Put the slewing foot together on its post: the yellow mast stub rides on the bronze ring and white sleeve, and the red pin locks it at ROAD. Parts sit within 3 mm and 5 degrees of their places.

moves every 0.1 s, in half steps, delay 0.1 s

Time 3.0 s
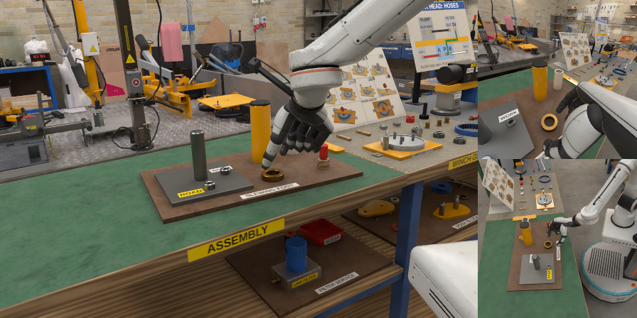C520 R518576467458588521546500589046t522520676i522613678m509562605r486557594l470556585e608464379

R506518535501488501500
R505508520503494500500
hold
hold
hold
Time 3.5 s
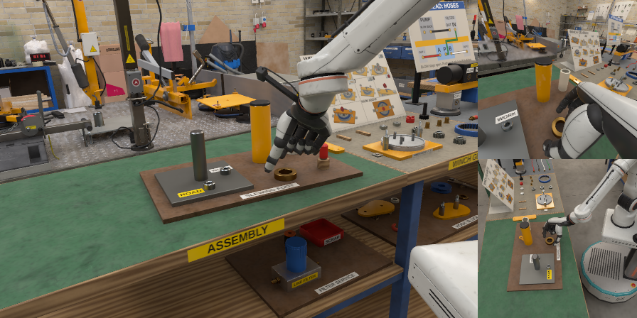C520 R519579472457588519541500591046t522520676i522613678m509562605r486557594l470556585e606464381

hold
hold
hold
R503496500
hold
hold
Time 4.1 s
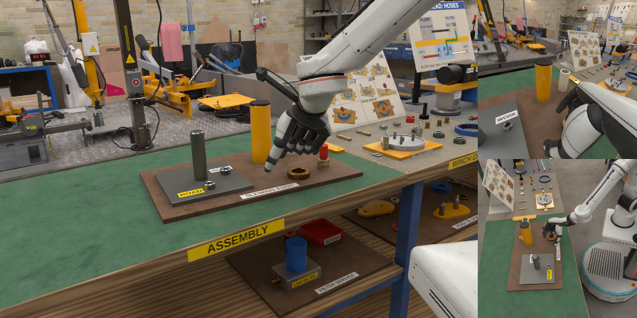C520 R519579472457588520541500591046t522520676i522613678m509562605r486557594l470556585e606464381

hold
R516500502500504500500
R527502505500508500500
R532502505500518500500
R531504503500526500500
R525504501500530500500
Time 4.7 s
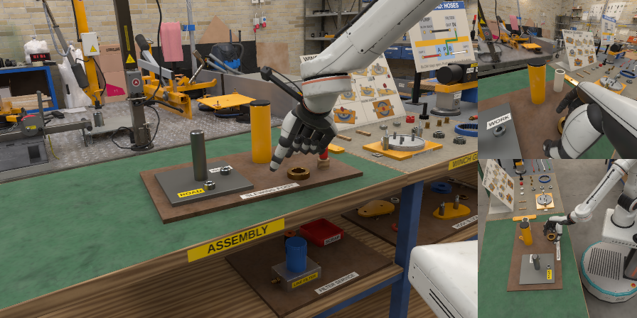C520 R524579473459588524550500587046t522520676i522613678m509562605r486557594l470556585e606464381

R521504502500530500500
R518504502500530500500
R516504502499530499500
R514506500499530499500
R511506500500530500500
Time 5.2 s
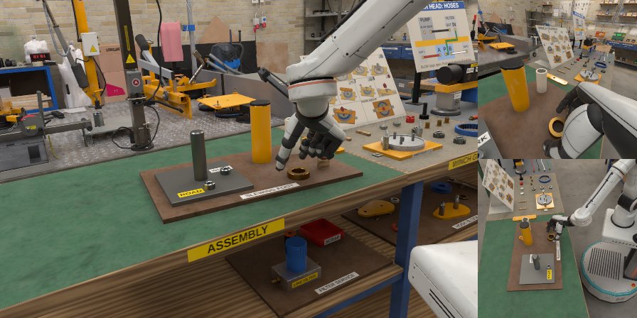C520 R529581474467588534572501569046t522520676i522613678m509562605r486557594l470556585e600466383

R511506500500530500500
R508508500499530499500
R507508502499526499500
R507510502500520500500
R506516500500512500500
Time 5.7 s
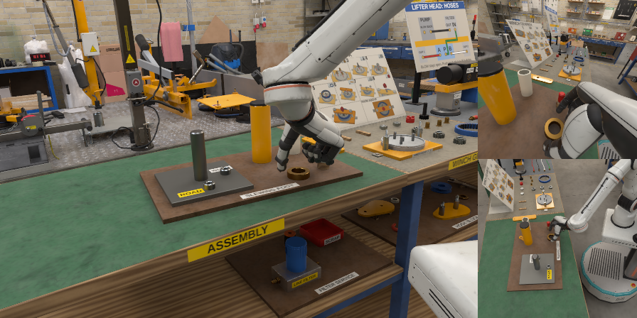C520 R532583475477588541588501548046t522520676i522613678m509562605r486557594l470556585e592469387

R503522500
R503524500500502500500
R503518500
R501508499
R501502499i499500500
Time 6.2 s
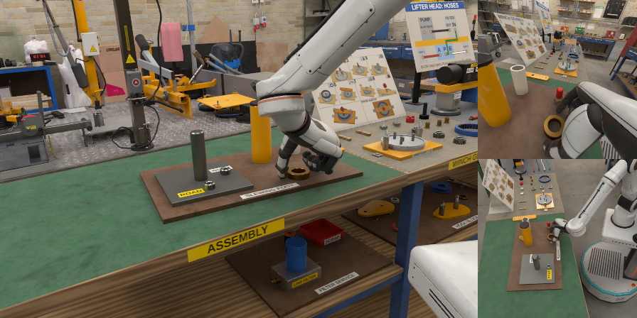C520 R533589475479588542590501544046t522520676i522613678m509562605r486557594l470556585e589470389

Rt499499500
Rt499503500i499497500
Rt499508500i500492500
Rt499512500i500488500
Rt499511500i500488500
Rt500509499i501491499m500500498r500500498l500500498
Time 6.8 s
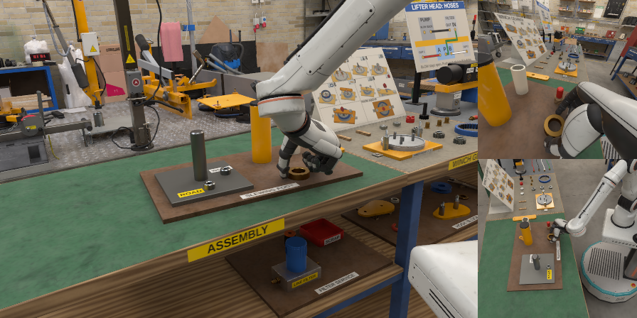C520 R532588475479588542590501544034t522528677i522605678m509562605r486557594l470556585e589470389

Rt500518496i502482496m500499495r500500496l500500496
Rt501528493i503473493r500500496l501500496
Rm500500495r500500496l501501496
Rt501529493i503472493m500500495r500500496l501501496
Rr500500496
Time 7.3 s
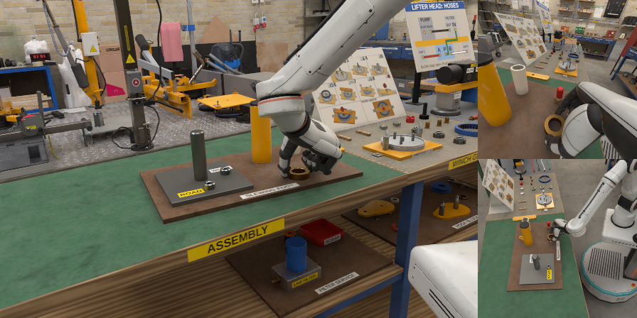C520 R532589475479588542590501544030t523530676i522603678m509561598r486557588l470557579e589470389

Rm500500496r500501496l500501497
R503498500m500500496r500501496l500501497
R503486500500498500500m500500496r499501496l500501497
R499470499500496500500m500501496r499501497l500501497
R480448497500488500500
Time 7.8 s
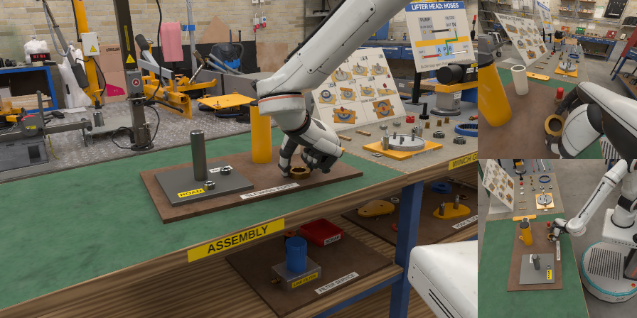C520 R532587475479588541590501545030t521530676i522603678m509561592r486558582l470558574e589470389

R458434493500482500500m500502498r500502498l500501498
R441430493500478500500
R428432491500474500500
R424434493501472501500t503529493m500501499r499502499
R421436495501472501500
